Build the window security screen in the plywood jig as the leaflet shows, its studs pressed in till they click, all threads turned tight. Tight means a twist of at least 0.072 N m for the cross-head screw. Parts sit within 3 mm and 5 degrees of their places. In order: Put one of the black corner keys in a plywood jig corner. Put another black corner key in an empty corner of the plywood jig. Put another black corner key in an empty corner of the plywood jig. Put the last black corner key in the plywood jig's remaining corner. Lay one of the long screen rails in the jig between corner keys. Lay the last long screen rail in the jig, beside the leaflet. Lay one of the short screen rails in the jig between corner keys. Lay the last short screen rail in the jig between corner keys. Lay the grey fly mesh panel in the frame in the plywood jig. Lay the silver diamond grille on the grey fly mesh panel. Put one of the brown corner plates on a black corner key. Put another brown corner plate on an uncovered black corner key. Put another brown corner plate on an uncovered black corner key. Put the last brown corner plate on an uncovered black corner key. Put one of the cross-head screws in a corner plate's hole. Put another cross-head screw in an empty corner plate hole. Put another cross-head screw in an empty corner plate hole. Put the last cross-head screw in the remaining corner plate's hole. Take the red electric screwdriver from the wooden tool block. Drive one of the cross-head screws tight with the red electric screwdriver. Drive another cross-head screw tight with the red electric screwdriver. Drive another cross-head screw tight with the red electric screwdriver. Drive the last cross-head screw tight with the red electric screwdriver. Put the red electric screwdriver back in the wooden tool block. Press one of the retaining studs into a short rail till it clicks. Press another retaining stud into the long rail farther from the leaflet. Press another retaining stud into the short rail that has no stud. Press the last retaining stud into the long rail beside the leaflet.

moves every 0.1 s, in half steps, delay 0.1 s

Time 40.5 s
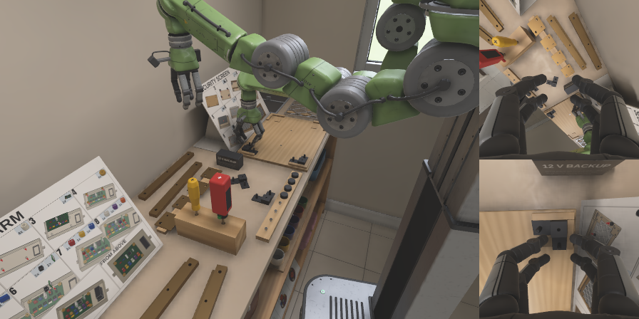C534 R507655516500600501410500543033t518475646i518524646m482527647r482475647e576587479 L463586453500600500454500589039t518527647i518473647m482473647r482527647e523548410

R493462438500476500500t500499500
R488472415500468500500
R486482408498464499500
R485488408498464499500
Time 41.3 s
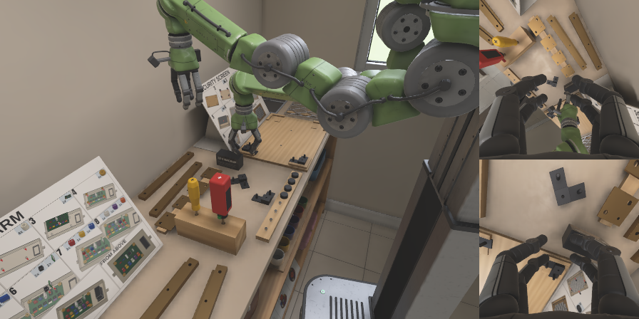C534 R502648481499600501400500496035t518474646i518525647m482526647r482475647e579585467 L463586453500600500454500589039t518527647i518473647m482473647r482527647e523547410

R490512421498468499500
R490516439498476499500
R495524463497486501500
R498520484499494502500
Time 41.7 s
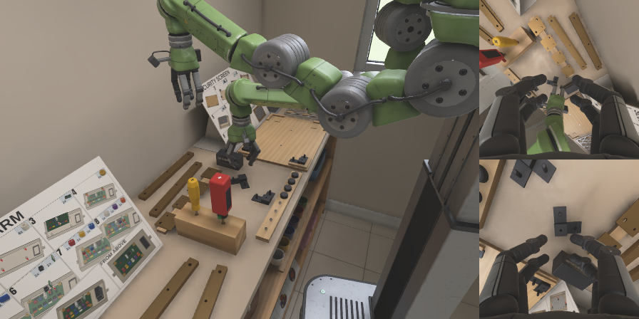C534 R500653467500600500402500478035t518474646i518525647m482526647r482475647e577587464 L463586453500600500454500589039t518527647i518473647m482473647r482527647e523548410

hold
R503500499
hold
hold
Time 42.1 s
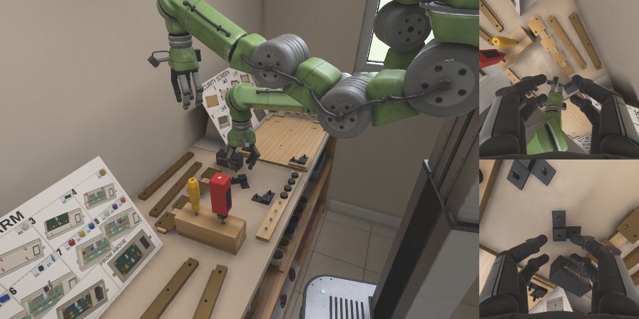C534 R500654467499600500403499478035t518474646i518525647m482526647r482475647e578588464 L463586453500600500454500589039t518527647i518473647m482473647r482527647e523548410

hold
hold
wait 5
R503518499
R503538499
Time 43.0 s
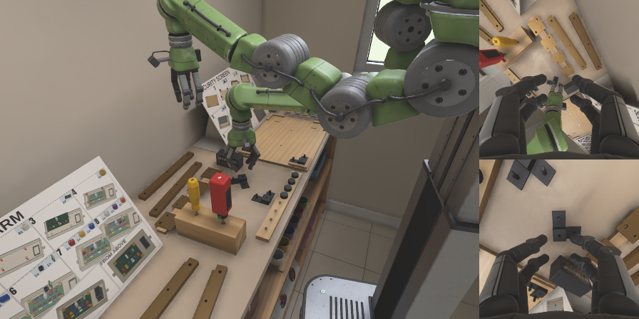C534 R500655467499600500403499478035t518474646i518525647m482526647r482475647e577588464 L463586453500600500454500589039t518527647i518473647m482473647r482527647e523548410

R503538499499498497500
R502528501
R500520500
R503514499
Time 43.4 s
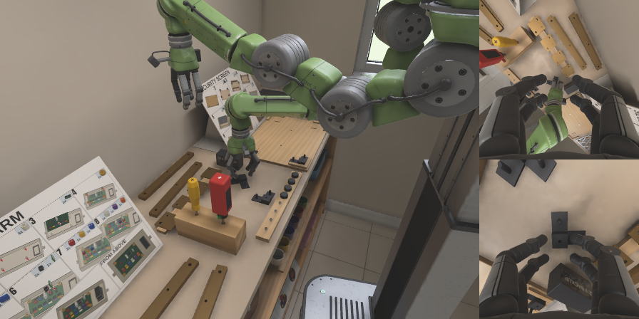C534 R499662467501600500403501477035t518474646i518525647m482526647r482475647e576591464 L462586453500600500454500589039t518527647i518473647m482473647r482527647e523548410

R503508497
R503508497
hold
hold
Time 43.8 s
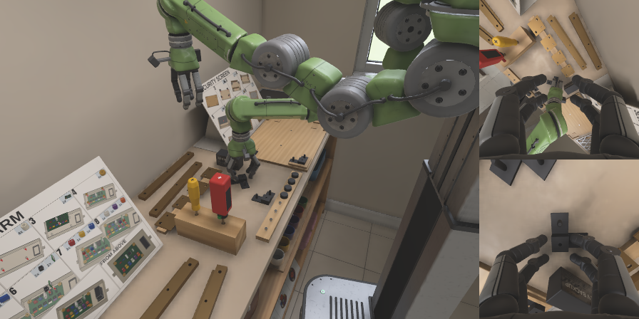C534 R500664467501600500403500477035t518474646i518525647m482526647r482475647e576591464 L463586453500600500454500589039t518527647i518473647m482473647r482527647e523548410

Rt500502500i500497500m500497500r500503500
Rt500505500i500495500m500495500r500505500
Ri500495500m500495500
Rt500504500i500495500m500495500r500505500
Rt500505500i500495500m500495500r500505500
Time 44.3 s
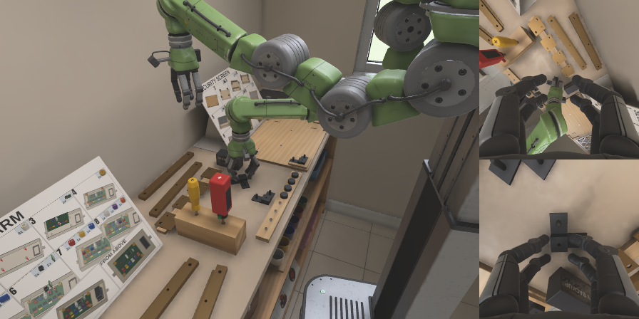C534 R500664467500600500403500477026t518479646i518521647m482521647r482479647e576591464 L463586453500600500454500589039t518527647i518473647m482473647r482527647e523548410

Rt500499500i500499500m500495500r500505500
Rt500499500m500495500r500505500
Ri500500499m500495500r500505500
Rm500495500r500505500
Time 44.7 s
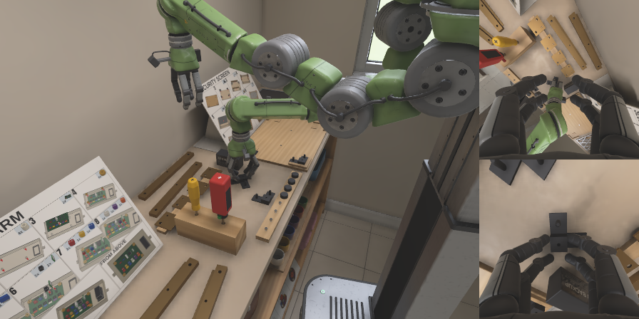C534 R500664467500600500403500477027t518478647i518521647m482516647r482485647e576591464 L463586453500600500454500589039t518527647i518473647m482473647r482527647e523548410

Rm500495500r500505500
Rm500494500r500505500
Rm500494500r500505500
Rm500494500r500505500
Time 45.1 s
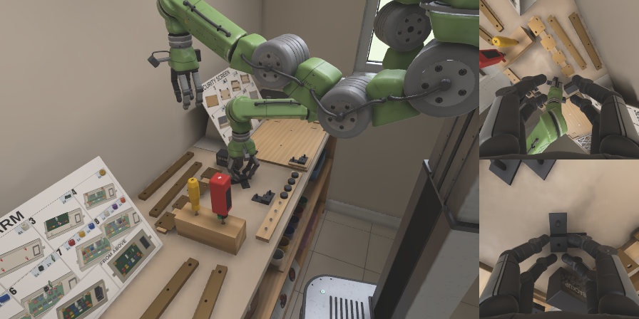C534 R500664467500600500403500477027t518478647i518521647m482510647r482490647e576591464 L463586453500600500454500589039t518527647i518473647m482473647r482527647e523548410

Rt500501500m500498500r500503500
Rt500508498i500489497m500490495r500509496
Rt500515494i500480492m500481489r500518489
Rt500519492i500473488m500475484r500524485
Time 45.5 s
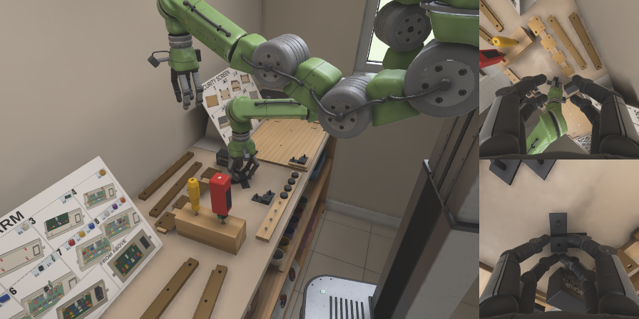C534 R500664467500600500403500477023t518480646i518519646m482505646r482494646e576591464 L463586453500600500454500589039t518527647i518473647m482473647r482527647e523548410

Rm500476486
Rr500523487
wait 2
R501486498
R501470498
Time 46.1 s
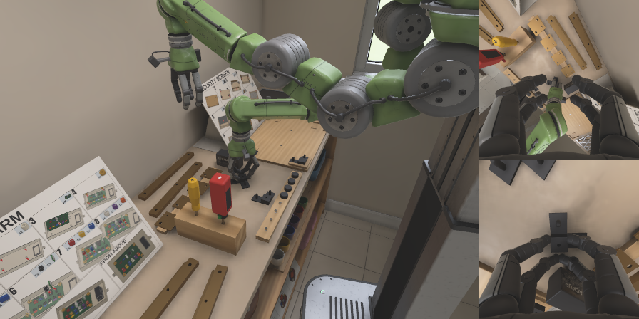C534 R500664467501600500403500477022t518481646i518519646m482505645r482495645e576591464 L463586453500600500454500589039t518527647i518473647m482473647r482527647e523548410

R503456499
R503444499
R501424498e497484501
R505412502500502500500
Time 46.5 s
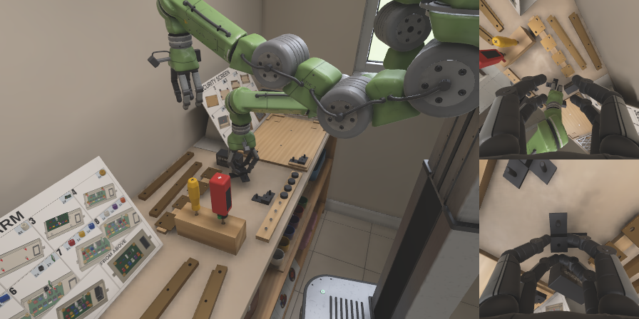C534 R500653467500600500403500477022t518481646i518519646m482505645r482495645e577587464 L463586453500600500454500589039t518527647i518473647m482473647r482527647e523548410

R530428527500506500500
R553452552501512498500
R566476573501516498500
R562488587501518498500
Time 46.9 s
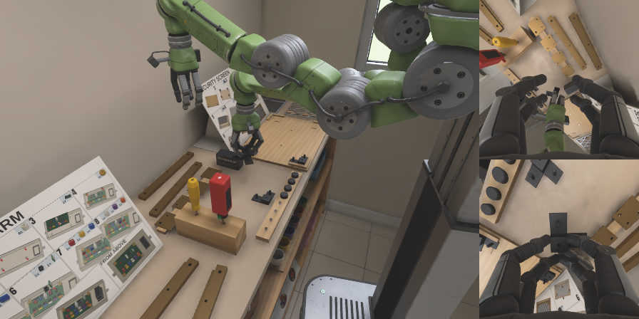C534 R507640475499600500401499483022t518481646i518519646m482505645r482495645e585586466 L462586453500600500454500589039t518527647i518473647m482473647r482527647e523548410

R556498595499518497500
R549500596501516498500
R549502596501516498500
R554502594501516498500
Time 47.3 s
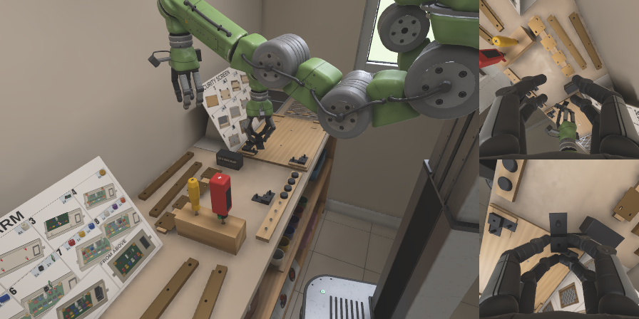C534 R518639496499600499400499495022t518481646i518519646m482505645r482495645e590588470 L463586453500600500454500589039t518527647i518473647m482473647r482527647e523548410

R561502589503516499500
R567502585503514499500
R571502582502514501500
R573502581500514500500
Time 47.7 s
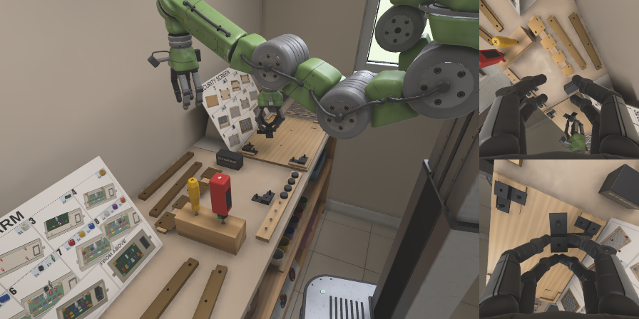C534 R531640516500600499400500507022t518481646i518519646m482505645r482495645e594589472 L463586453500600500454500589039t518527647i518473647m482473647r482527647e523548410

R575504578501514498500
R576504574503514499500
R579504573503514499500
R583506570503514499500
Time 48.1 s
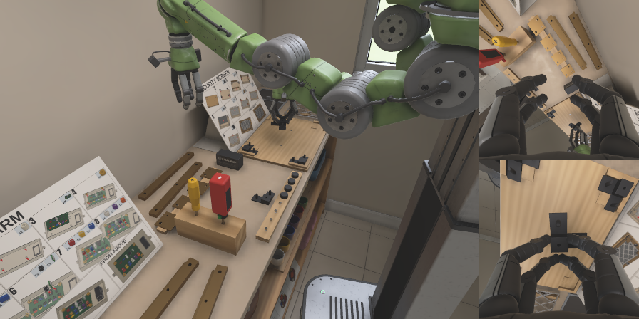C534 R547641533499600499402499517022t518481646i518519646m482505645r482495645e597590476 L463586453500600500454500589039t518527647i518473647m482473647r482527647e523548410

R587506565503514499500
R588506562501514498500
R591508556501516498500
R595512552503516499500
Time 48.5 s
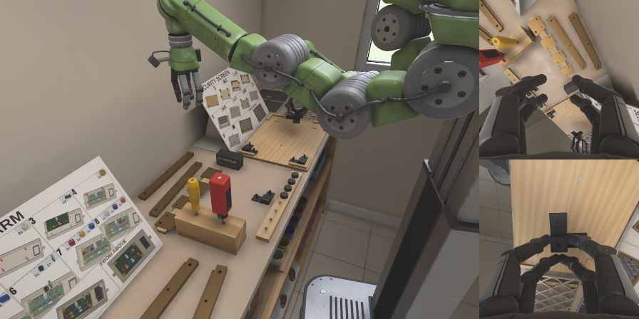C534 R565643547499600499404500528022t518481646i518519646m482505645r482495645e600591480 L463586453500600500454500589039t518527647i518473647m482473647r482527647e523548410

R598514544503516499500
R597518537501516498500
R589524531501514498500
R574528527503512499500
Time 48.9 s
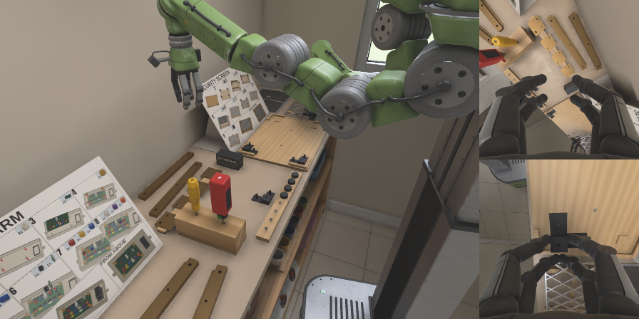C534 R586647557499600499408500539022t518481646i518519646m482505645r482495645e604593483 L463586453500600500454500589039t518527647i518473647m482473647r482527647e522548410

R546530519503508499500
R520528509
R505518502501502498500
hold
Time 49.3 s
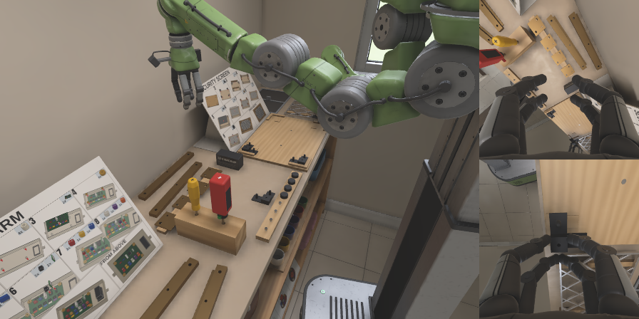C534 R594653561500600499410500543022t518481646i518519646m482505645r482495645e605596485 L463586453500600500454500589039t518527647i518473647m482473647r482527647e522548410

hold
hold
hold
hold
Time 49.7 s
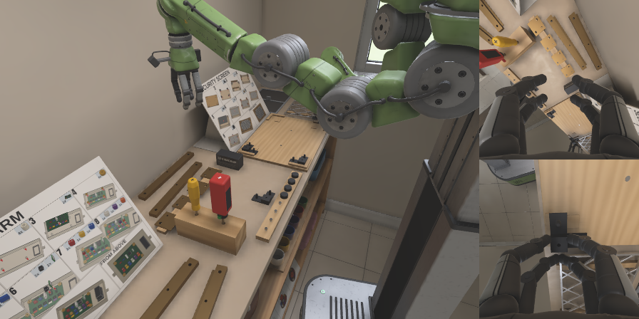C534 R594653561500600500410500544022t518481646i518519646m482505645r482495645e605596485 L463586453500600500454500589039t518527647i518473647m482473647r482527647e522548410

hold
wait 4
R499516497
R497532497503500499500
R499532497
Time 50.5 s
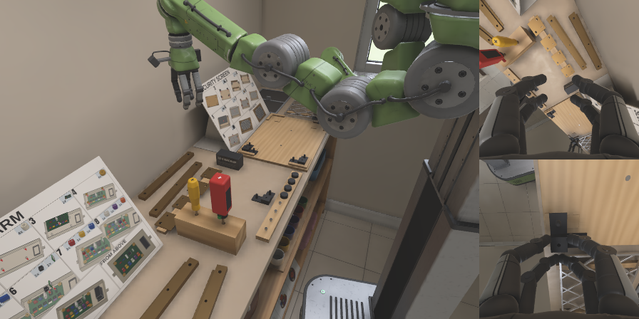C534 R594656561500600500410500544022t518481646i518519646m482505645r482495645e605597484 L463586453500600500454500589039t518527647i518473647m482473647r482527647e522548410

R499520497
R501508498
R502502496
R503498497
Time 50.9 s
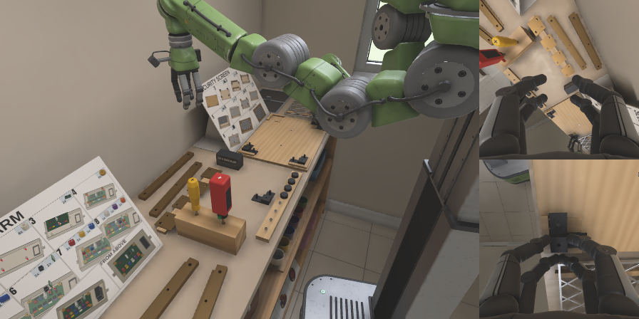C534 R593660561501600501410500544022t518481646i518519646m482505645r482495645e605599484 L463586453500600500454500589039t518527647i518473647m482473647r482527647e522548410

R505498498
R507498499
R507498499
R506500501
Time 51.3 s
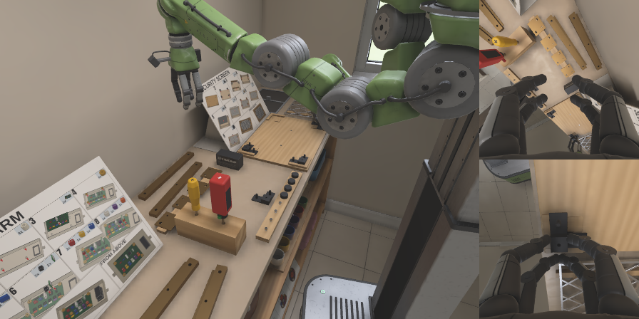C534 R594660561500600501410500544022t518481646i518519646m482505645r482495645e605599484 L463586453500600500454500589039t518527647i518473647m482473647r482527647e522548410

R504502500
R503504497
R503504497
R503504499
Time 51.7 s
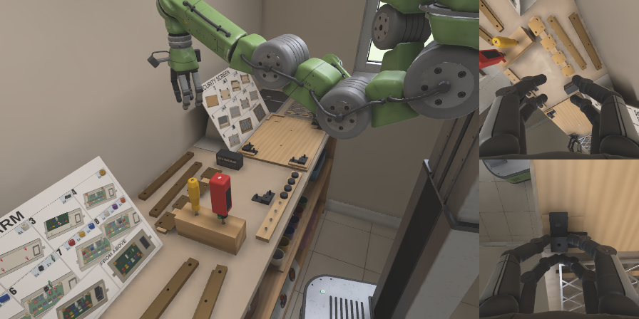C534 R594661561500600501410500544022t518481646i518519646m482505645r482495645e605599484 L463586453500600500454500589039t518527647i518473647m482473647r482527647e523548410

R501504498
hold
hold
R501498498
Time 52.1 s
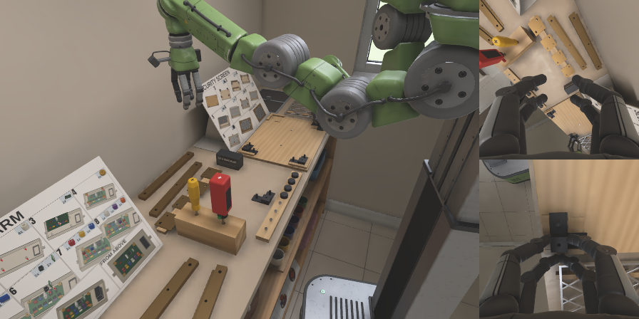C534 R594661561501600501410500544022t518481646i518519646m482505645r482495645e605599484 L463586453500600500454500589039t518527647i518473647m482473647r482527647e523548410

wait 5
Rr500522487
Rm500478487r500521487
Rt500512496i500481493m500485491r500515491
Rt500504499i500494498m500497498r500503498
Rt500499500i500501500m500503500r500497500
Rt500499500i500501500m500504500r500496500
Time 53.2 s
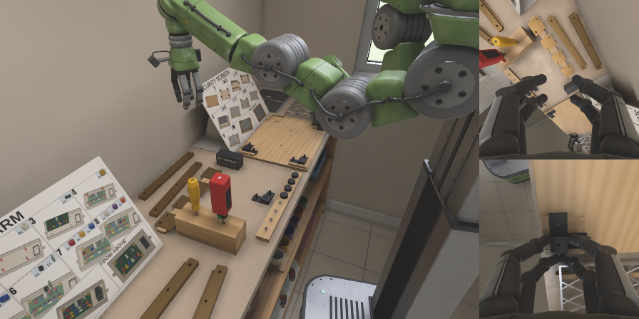C534 R594661561501600501410500544024t518480646i518520646m482506645r482493645e605599484 L463586453500600500454500589039t518527647i518473647m482473647r482527647e522548410

Rt500498500i500501500m500504500r500496500
Rt500498499i500502499m500504500r500496500
Rt500494500i500506500m500509501r500492501
Rt500493500i500506500m500513501r500487501
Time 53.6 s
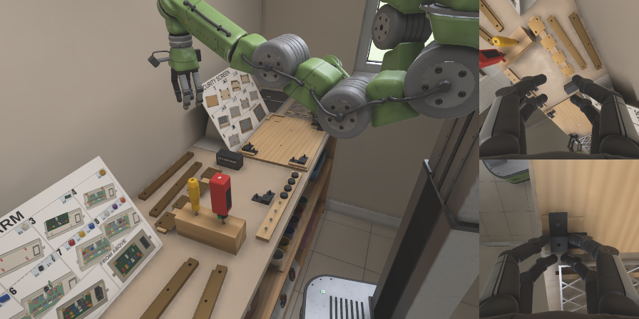C534 R594661561501600501410500544030t518477646i518523646m482512646r482488645e605599484 L463586453500600500454500589039t518527647i518473647m482473647r482527647e522548410

Rt500497501i500506501m500513501r500488501
Rt500501501i500506501m500510501
Rt500503500m500507500
Rt500503500i500505501m500505500
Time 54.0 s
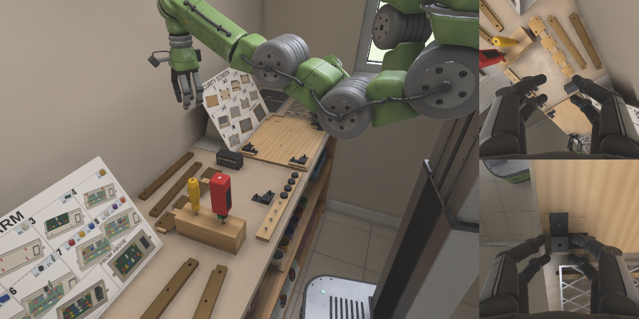C534 R594661561501600501410500544036t518474647i518527646m482524646r482476646e605599484 L463586453500600500454500589039t518527647i518473647m482473647r482527647e522548410

hold
Ri500504501m500500501
hold
Ri500504501
R502500496m500499500
R500500496m500498500
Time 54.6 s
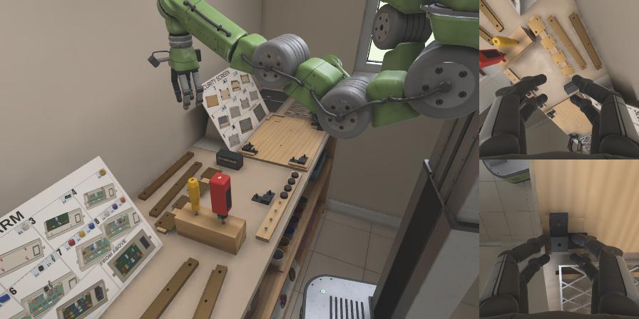C534 R594661561500600501410500544036t518476647i518529647m482526647r482476646e605599484 L463586453500600500454500589039t518527647i518473647m482473647r482527647e522548410

Ri500503500
Rm500498500
hold
Ri500500499
R502496496i500499500
R502484496i500495500
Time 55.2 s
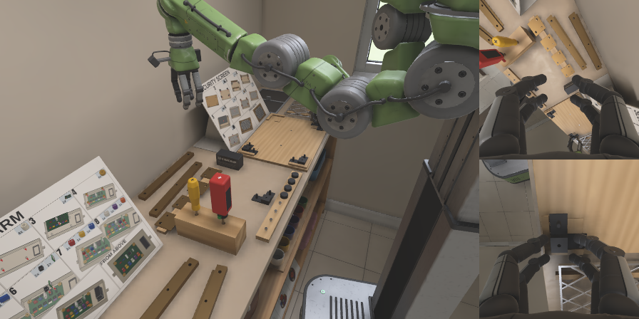C534 R594661561501600501410500544038t518476647i518531647m482524647r482476646e605599484 L463586453500600500454500589039t518527647i518473647m482473647r482527647e522548410

R501470498t500498500m500502500r500499500
R495462491500498500500i500496500m500502500
R483460484500492500500
R455466484500480500500
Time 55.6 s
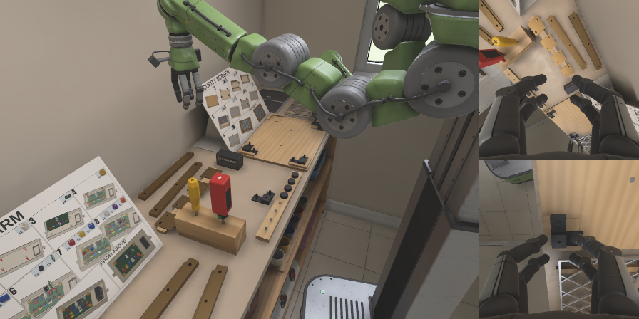C534 R592654559501600501409500542035t518475647i518526647m482525647r482475646e604597482 L463586453500600500454500589039t518527647i518473647m482473647r482527647e522548410

R425476486498470499500
R410484477498464499500
R402488465499464502500
R403490452499466502500
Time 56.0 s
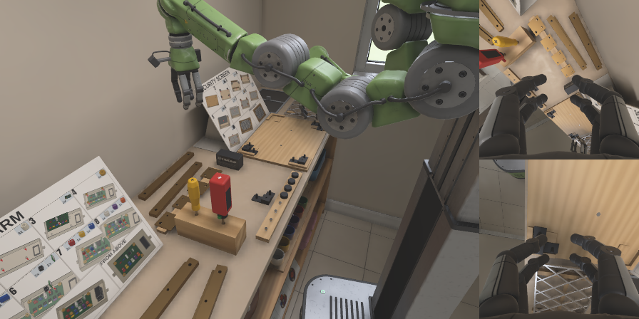C534 R573650554501600501402501518035t518474647i518526647m482525647r482475646e600595482 L463586453500600500454500589039t518527647i518473647m482473647r482527647e522548410

R409492444499470502500
R414492437499472502500
R417494432499472502500
R421496427499472502500
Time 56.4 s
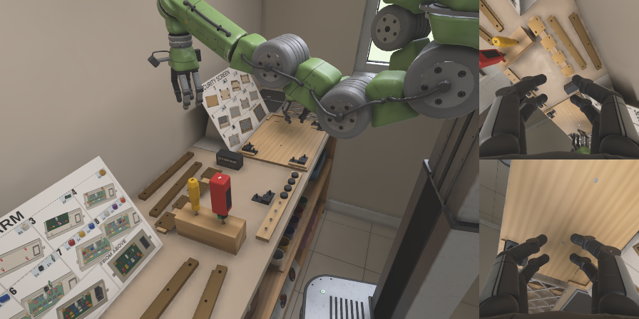C534 R554649542501600501400501496035t518474647i518526647m482525647r482475646e597594478 L463586453500600500454500589039t518527647i518473647m482473647r482527647e523548410

R425496422499474502500
R429496418497476501500
R433496415497476501500
R436498414499476502500
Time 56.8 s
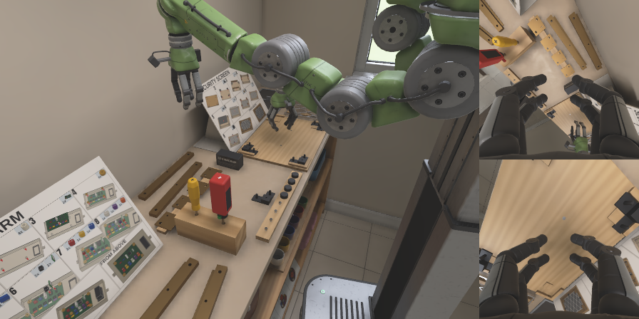C534 R538648524501600501403501477035t518474647i518526647m482525647r482475646e595593473 L463586453500600500454500589039t518527647i518473647m482473647r482527647e523548410

R439498411499476502500
R443498408497476501500
R446498406497476501500
R449498405499476502500
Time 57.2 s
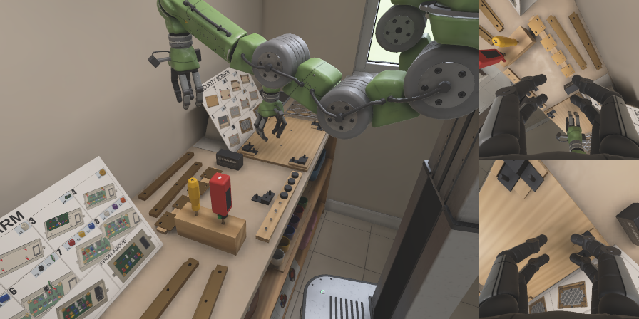C534 R525648505501600501409501460035t518474647i518526647m482525647r482475646e593593470 L463586453500600500454500589039t518527647i518473647m482473647r482527647e523548410

R452498402499476502500
R458498398497474501500
R468500396497474501500
R482502393497474501500
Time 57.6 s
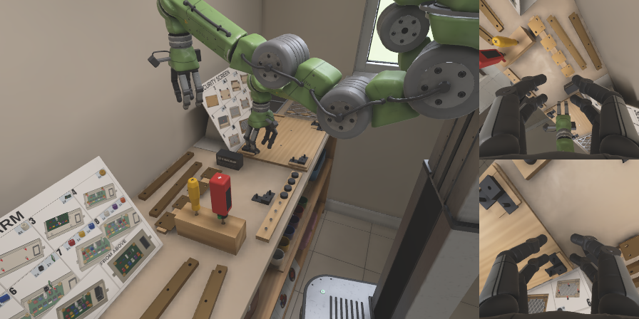C534 R516648483501600501418501443035t518474647i518526647m482525647r482475646e591592466 L463586453500600500454500589039t518527647i518473647m482473647r482527647e523548410

R498500392497472501500
R519500394497470501500
R529502397497468501500
R519506399497464501500
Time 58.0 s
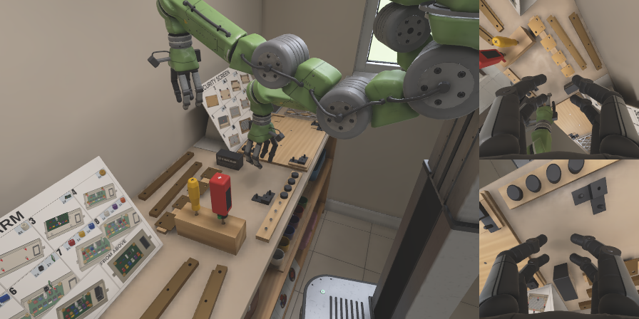C534 R518649461500600501433500426035t518474647i518526647m482525647r482475646e595592462 L463586453500600500454500589039t518527647i518473647m482473647r482527647e523548410

R500508403498464499500
R477510415498468499500
R464512429498474499500
R470516454497484501500
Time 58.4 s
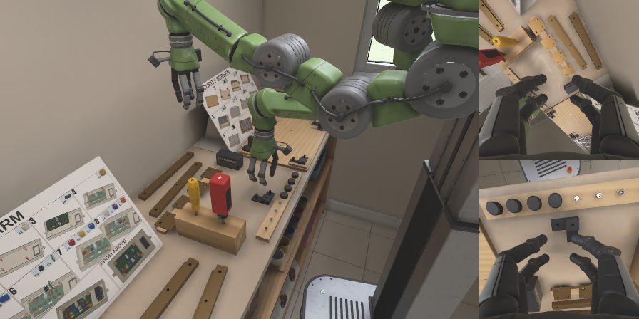C534 R515651442501600501452501412035t518474647i518526647m482525647r482475646e590593458 L463586453500600500454500589039t518527647i518473647m482473647r482527647e522548410

R486518478499492502500
R497512492
hold
hold
